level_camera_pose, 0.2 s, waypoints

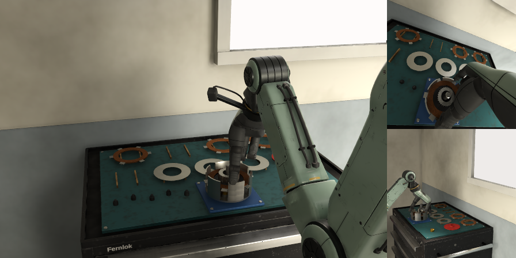R 93 415 779, -18 96 -22, 10 24 97, 82, tips 20 -13 147, 20 125 148, 8 53 89, -13 48 79. Base. Camera 476, 0 37 93, 100 0 0
R523604445482596478510524597082t500500500i500500500m500500500r500500500 B500500500

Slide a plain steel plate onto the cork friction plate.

R524601446483596479510523597081t500503500i500500501
